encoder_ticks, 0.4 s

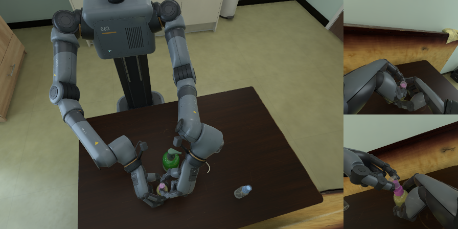R joints 56 22 -40 56 -138 28 -107, 769 60 43, 29 76 -58, 94 -33 5, 26, tips 16 22 123, 25 62 124, 6 67 124, -14 42 57. L joints 59 12 -3 59 45 -75 31, 763 62 113, -15 -67 -73, -99 6 15, 5, tips 16 -31 123, 25 -61 124, 6 -45 63, -14 -43 56. Torso joints 556. Camera 900 50 766, -52 12 -84, 21 98 1
2680,2303,1591,2688,481,2370,836,26,16,22,123,25,62,124,6,67,124,-14,42,57,2719,2186,2012,2718,2565,1197,2403,5,16,-31,123,25,-61,124,6,-45,63,-14,-43,56,556

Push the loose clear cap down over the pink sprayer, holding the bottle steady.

2681,2301,1591,2685,481,2368,835,11,17,39,119,25,56,123,6,57,120,-13,42,57,2732,2186,2010,2692,2569,1206,2395,0,18,-40,121,25,-54,122,6,-44,64,-13,-42,56,556
